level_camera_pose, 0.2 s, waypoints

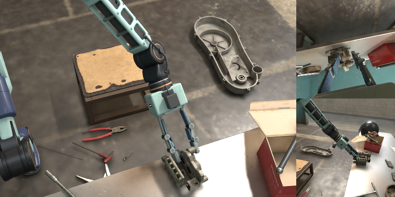R 118 842 486, 36 65 -67, 88 -1 47, 48. Camera 1271, 1 78 62, 100 -2 0
R529710372536565433588499547048

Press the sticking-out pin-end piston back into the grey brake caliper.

R529710372536564433588499547048
